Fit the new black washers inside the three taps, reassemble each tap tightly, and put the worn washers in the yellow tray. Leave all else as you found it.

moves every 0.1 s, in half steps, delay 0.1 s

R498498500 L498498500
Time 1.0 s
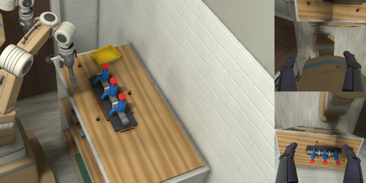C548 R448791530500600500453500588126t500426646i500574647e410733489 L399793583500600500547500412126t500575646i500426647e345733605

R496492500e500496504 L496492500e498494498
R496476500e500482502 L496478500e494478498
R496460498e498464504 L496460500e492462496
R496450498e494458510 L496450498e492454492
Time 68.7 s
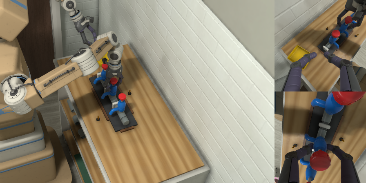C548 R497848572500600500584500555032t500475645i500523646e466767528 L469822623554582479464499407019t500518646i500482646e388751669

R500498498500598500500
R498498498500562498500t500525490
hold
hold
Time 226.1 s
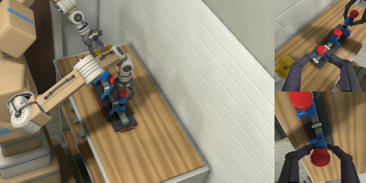C548 R509840546500600501600500509031t500476645i500524646e472752502 L480823600553582480464500407020t500518646i500482647e400755647

R498510498
R498508498
R498508498
R498510496
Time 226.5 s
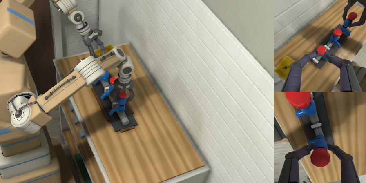C548 R509843546500600501600500509031t500476645i500524646e472753502 L480823600553582480464500407020t500518646i500482647e400755647

R498510496
R498508498
R498508498500500500500
R498508498
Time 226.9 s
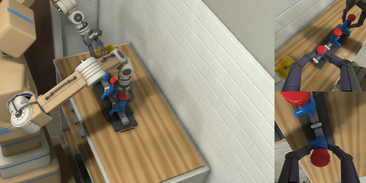C548 R509845546500600501600500509031t500476645i500524646e473754502 L480823600553582480464500407020t500518646i500482647e400755647

R498508498
R498510498
R498510498
R498508498
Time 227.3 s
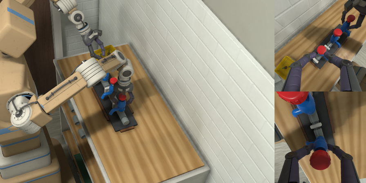C548 R509847546500600500600500509031t500476645i500524646e474756502 L480823600553582480464500407020t500518646i500482647e400755647

R498496498
hold
hold
hold
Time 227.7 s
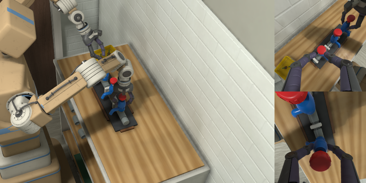C548 R509848546500600500600500509031t500476645i500524646e474756503 L480823600553582480464500407020t500518646i500482647e400755647

hold
hold
R498498496500532500500
R498500498500566500500
R498500498500592500500
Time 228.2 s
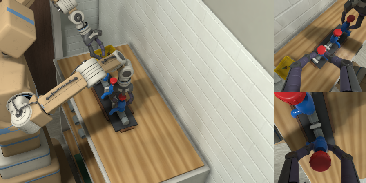C548 R509848546500600500600500501031t500476645i500524646e474756502 L480823600553582480464500407020t500518646i500482647e400755647

R498500498500606500500
R498500498500614500500e516536502
R498500498500612500500
R498500496500612500500
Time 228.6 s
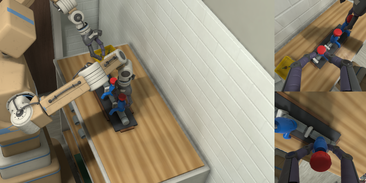C548 R509848547500600500574500433031t500477645i500524646e477761502 L480823600553582480464500407020t500518646i500482647e400755647

R498498496500614500500
R498498498500614500500
R498500496500616500500e500518512
R498500496500612500500e498508508
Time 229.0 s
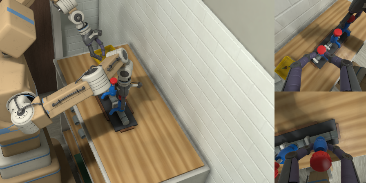C548 R509848546500600500500500400031t500476645i500524646e479765501 L480823600553582480464500407020t500518646i500482647e400755647

R498498496500614500500e496504510
R498498496500614500500e496504510
R498500496500612500500e496504510
R498498496500616500500e496504510
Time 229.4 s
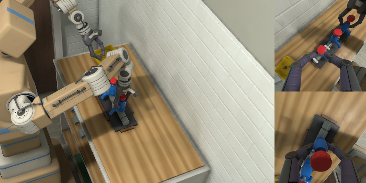C548 R509848546500600500427500432031t500477645i500524646e479766502 L480823600553582480464500407020t500518646i500482647e400755647

R498498496500612500500e496504510
R498500498500616498500e498506508
R498498496500616498500e498506508
R498498496500612500500e498506506
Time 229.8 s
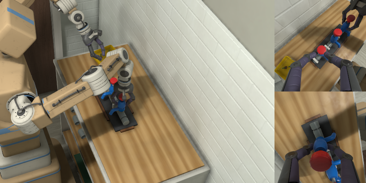C548 R509848546500600500401500510031t500477645i500524646e478766502 L480823600553582480464500407020t500518646i500482647e400755647

R498498496500612500500e498506506
R498498498500612500500e498502504
R498498498500614500500e498504506
R498498496500614500500e498504506
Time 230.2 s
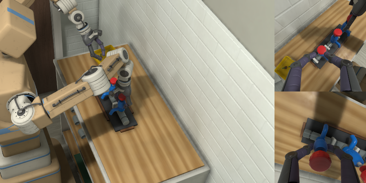C548 R509848546500600500440500580031t500477645i500524646e478766502 L480823600553582480464500407020t500518646i500482647e400755647

R498498498500612500500e500504502
R498498498500612500500e498504506
R498498498500614500500e500508504
R498498498500614498500e498502504
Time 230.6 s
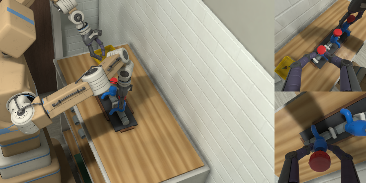C548 R509848546499600500519500598031t500476645i500524646e478766502 L480823600553582480464500407020t500518646i500482647e400755647

R498498498500614498500
R498498498500612500500e500510506
R498498498500614500500
R498498498500606500500e502510502
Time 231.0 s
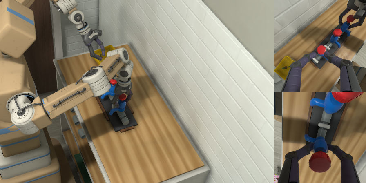C548 R509849546500600500580500561031t500476645i500524646e479767502 L480823600553582480464500407020t500518646i500482647e400755647

R498498498502592500500
R498498498500558500500
R498498498500522500500
hold
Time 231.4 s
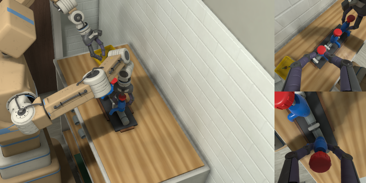C548 R509849546500600500600500491031t500476645i500524646e479769502 L480823600553582480464500407020t500518646i500482647e400755647

hold
Rt500529487i500457476
R498498496500496500500t500510497i500483495
Rt500499500i500501500
R498498498500494500500t500497500i500503500
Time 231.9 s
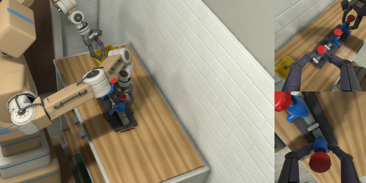C548 R509849546500600500599500489032t500476645i500524646e479769502 L480823600553582480464500407020t500518646i500482647e400755647

R498498498500480500500t500497500i500504500
R498498496500460500500
R496498496500428500500e494486502
R496498496502398500500
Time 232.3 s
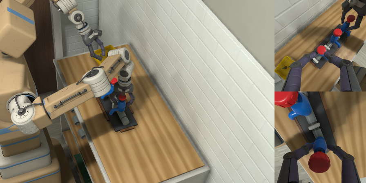C548 R509849546500600500600500504040t500471645i500527646e479768502 L480823600553582480464500407020t500518646i500482647e400755647

R496498496502384500500
R498498496500380500500i500501500
R498498498500382500500t500499500i500502500
R496496498500380500500e494496508
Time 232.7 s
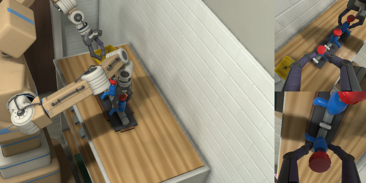C548 R509849546500600500567500575041t500471645i500528646e478764502 L480823600553582480464500407020t500518646i500482647e400755647

R496496498500380500500
R498498496500378500500t500499500e498506508
R498498496500382500500e500508506
R498498498500382500500e500508506
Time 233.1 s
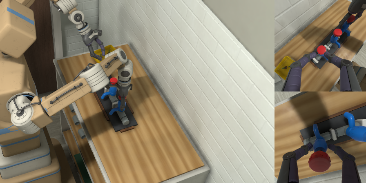C548 R509848546500600500484500599043t500470645i500530646e477762502 L480823600553582480464500407020t500518646i500482647e400755647

R498496498500380500500e498504506
R496498498500380500500e498506508
R496498496500380500500e500508506
R498498496500378500500
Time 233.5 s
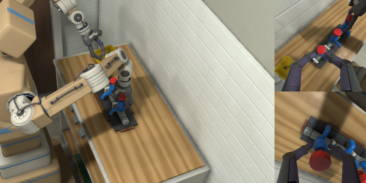C548 R509848546500600500421500561044t500470645i500530646e477762502 L480823600553582480464500407020t500518646i500482647e400755647

R498496498500380500500e498502504
R498496498500382500500
R498498496500382500500e498504508
R498498496500380500500e502510504
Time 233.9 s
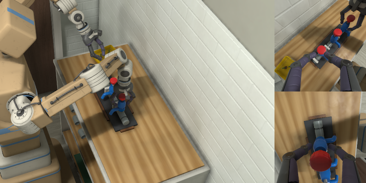C548 R509848546500600500406500467044t500470645i500530646e477762502 L480823600553582480464500407020t500518646i500482647e400755647

R498498496500380500500
R498498498500382500500e498502504
R496496498500380500500e500506504
R498498496500382500500e502508502
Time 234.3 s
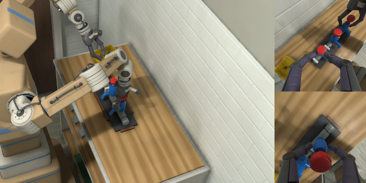C548 R509848546500600500466500406044t500470645i500530646e477762502 L480823600553582480464500407020t500518646i500482647e400755647

R498498496500382500500e500506504
R498498498500382502500e500508504
R496498498500380502500
R498498498500380500500
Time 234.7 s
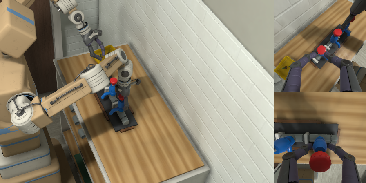C548 R509848546500600500550500413044t500470645i500530646e477762502 L480823600553582480464500407020t500518646i500482647e400755647

R498496498502388500500
R498496498502402500500
R498496496500440500500
hold
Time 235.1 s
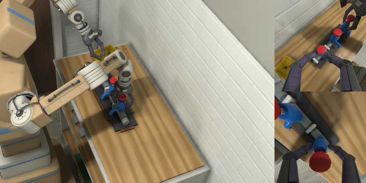C548 R509848546500600500597500477044t500470645i500530646e475758502 L480823600553582480464500407020t500518646i500482647e400755647

R498498498
hold
Rt500504500i500496500
hold
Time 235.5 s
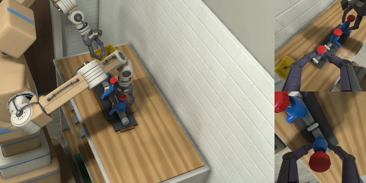C548 R509848546500600500599500486044t500470645i500530646e475758502 L480823600553582480464500407020t500518646i500482647e400755647

R496498496i500496500
Rt500504500i500496500
R498496496t500509498i500485496
R498496496500502500500t500524491i500465485
R498498496500508500500t500536481i500450468
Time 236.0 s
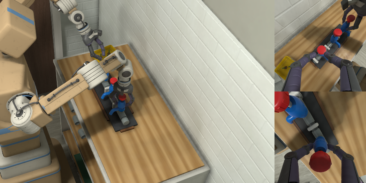C548 R509848546500600500599500486035t500474646i500526646e475758502 L480823600553582480464500407020t500518646i500482647e400755647

R498498498500532500500t500535482i500452470
R498496498500562500500t500534483i500453472
R498496498500590500500t500532485i500455475
R498496498500608498500t500531486i500456476
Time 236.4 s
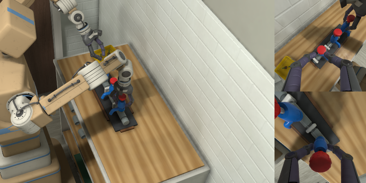C548 R509849546500600500595500470031t500476645i500524646e476759502 L480823600553582480464500407020t500518646i500482647e400755647

R498496496500616498500t500530486i500457477
R498496496502614500500t500529487i500458478
R498496496500618500500i500459478
R498496496500616500500i500459479
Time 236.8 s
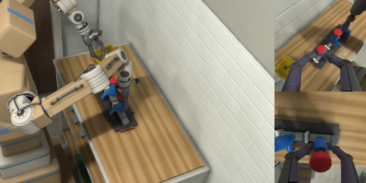C548 R509849546500600500536500407031t500476645i500524646e478763501 L480823600553582480464500407020t500518646i500482647e400755647

R498496496500616500500e500514510
R498496496500616500500
R498496496500616500500e496504510
R498496496500618500500t500528488i500460480e496502508
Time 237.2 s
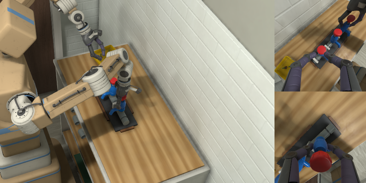C548 R509849546500600500453500412031t500476645i500524646e479766501 L480823600553582480464500407020t500518646i500482647e400755647

R498496496498616498500e494500510
R498496496500614500500e496502508
R498496494500618500500e498504506
R498496494500618500500e498504506
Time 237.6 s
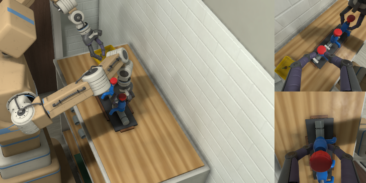C548 R509849547500600500403500477031t500476645i500524646e479766502 L480823600553582480464500407020t500518646i500482647e400755647

R498496496500620500500t500527488i500460480e496502508
R496496496500616500500e496502508
R496496496500618500500t500527489i500461481e498504506
R496496496500618500500e498504506
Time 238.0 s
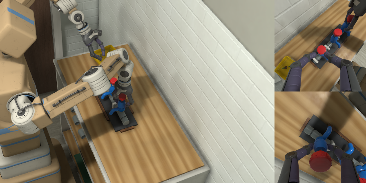C548 R509849546500600500420500560032t500476645i500524646e479766502 L480823600553582480464500407020t500518646i500482647e400755647

R496496496500620500500e498504506
R496496496500618500500e498506508
R496496496500616500500e498506508
R496496496500616500500t500526489i500462482e496500508
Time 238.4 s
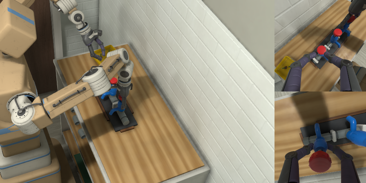C548 R509849546500600500494500600032t500476645i500524646e479766502 L480823600553582480464500407020t500518646i500482647e400755647

R496496496500618500500e496500508
R496496496500618500500t500525490i500463483e498504506
R498496498500620500500i500464483e500508504
R498496498500616500500
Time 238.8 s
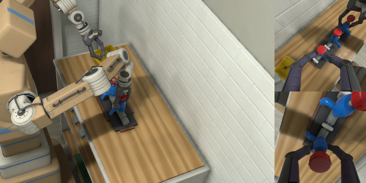C548 R509849546499600500571500571032t500476645i500524646e479766501 L480823600553582480464500407020t500518646i500482647e400755647

R498496498500610498500t500525490
R498496496500596498500t500524490
R498496496500558500500i500466484
R498496496500522500500
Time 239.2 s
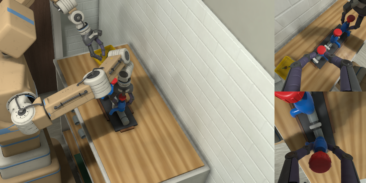C548 R509849546500600500600500499032t500476645i500524646e480769501 L480823600553582480464500407020t500518646i500482647e400755647

hold
hold
R498496498t500518494i500474490
R498496498500498500500t500506498i500491497
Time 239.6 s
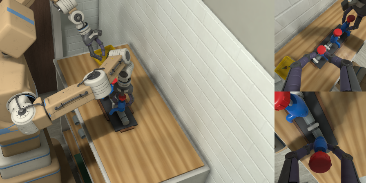C548 R509849546500600500599500489032t500476645i500524646e480770501 L480823600553582480464500407020t500518646i500482647e400755647

Rt500499500i500501500
R498496498500492500500t500497500i500503500
R496496498500466500500t500497500i500504500e494488504
R496498496500436500500
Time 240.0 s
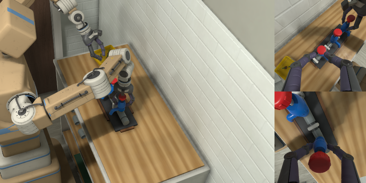C548 R509849546500600500600500495037t500472646i500526646e480770502 L480823600553582480464500407020t500518646i500482647e400755647

R496498494500410500500
R498498496500394500500t500499500i500502500
R498498496500384500500t500499500
R496498498500384500500
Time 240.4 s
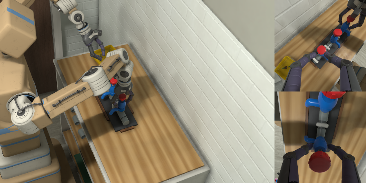C548 R509849546500600500580500560042t500471646i500529646e479766502 L480823600553582480464500407020t500518646i500482647e400755647

R496498498500384502500t500499500
R498498498500380502500
R498496496502384500500e500504504
R498496496502382500500
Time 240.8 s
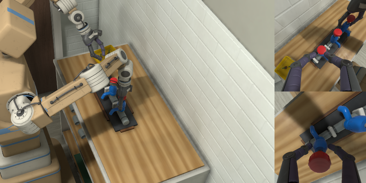C548 R509849546500600499507501600043t500470646i500530646e477762502 L480823600553582480464500407020t500518646i500482647e400755647

R498498496500382500500e500506504
R496498498500382500500
R496498498500384500500e498506508
R498498498500382500500e500508504
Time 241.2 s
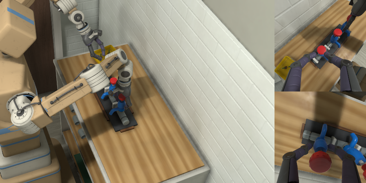C548 R509849546500600500429500570044t500470646i500530646e477762502 L480823600553582480464500407020t500518646i500482647e400755647

R498498496500382500500e500508506
R498498496500382500500e500506504
R498498496500384500500e500506504
R498498498500382500500e498504504
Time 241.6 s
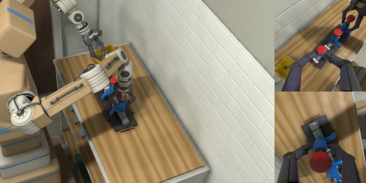C548 R509849546500600500400500492044t500470646i500530646e477763502 L480823600553582480464500407020t500518646i500482647e400755647

R496496498500382500500e498502504
R496496498500384500500
R498498498500382500500e500504502
R498498496500380500500
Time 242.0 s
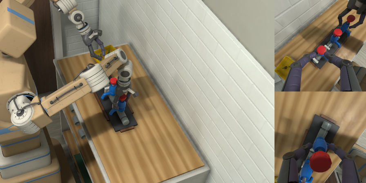C548 R509849546500600499441500419044t500470646i500530646e477762502 L480823600553582480464500407020t500518646i500482647e400755647

R498498496500382500500e502508502
R498498498502384500500
R498498498502384502500e502510504
R498496496500382500500e500508506
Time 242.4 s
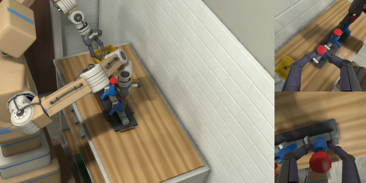C548 R509849546500600500513500401044t500470646i500530646e477762501 L480823600553582480464500407020t500518646i500482647e400755647

R498498496500382500500
R498498498500384500500
R496498498500392500500
R498496496500402500500
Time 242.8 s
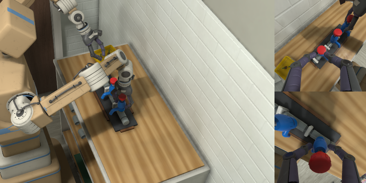C548 R509849546500600500589500455044t500470646i500530646e476760502 L480823600553582480464500407020t500518646i500482647e400755647

R498496496502442500500
R498498498502480500500
R498498498
hold
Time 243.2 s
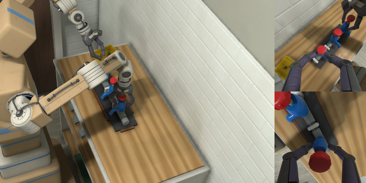C548 R509849546500600500599500489044t500470646i500530646e475758502 L480823600553582480464500407020t500518646i500482647e400755647

Rt500505500i500496500
Rt500510500
Rt500504500i500496500
R498498498500502500500t500499500i500496500
Rt500507498i500489498
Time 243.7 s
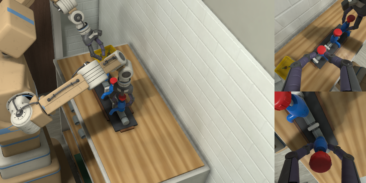C548 R509849546500600500599500489036t500475646i500527646e475758502 L480823600553582480464500407020t500518646i500482647e400755647

R498498498500502500500t500524491i500469487
R498498498500506500500t500537481i500453472
R498498498500532500500t500539478i500450466
R498496496500560500500t500539479i500449467
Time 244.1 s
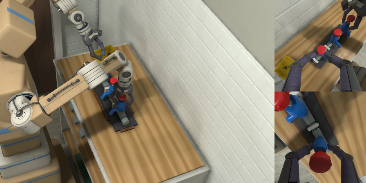C548 R509849546500600500599500486032t500476645i500524646e475758502 L480823600553582480464500407020t500518646i500482647e400755647

R498496496500588500500t500538479
R500496496500606500500
R500496496500612500500
R498496496500614498500
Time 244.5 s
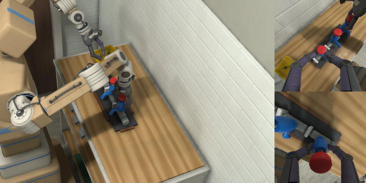C548 R509849546500600500575501434031t500477645i500524646e477761501 L480823600553582480464500407020t500518646i500482647e400755647

R498496496500614498500
R500496496500614500500
R498496496500612500500
R498496494500614500500e498510510
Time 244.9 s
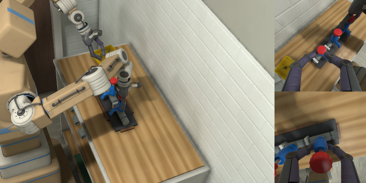C548 R509849547500600500501500400031t500477645i500524646e479765501 L480823600553582480464500407020t500518646i500482647e400755647

R498496494500616500500e496504510
R498496494500614500500e494500512
R498496494500616500500e496500508
R498496494500616500500e496502508
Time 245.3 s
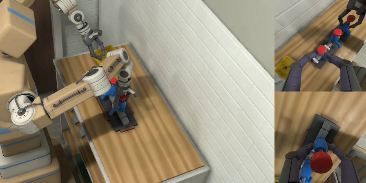C548 R509849547500600500427500432031t500477645i500524646e479766502 L480823600553582480464500407020t500518646i500482647e400755647

R496496494500616500500e498504506
R496496494500612500500e498506508
R496496496500612500500e496504510
R496496496500614500500e496502508
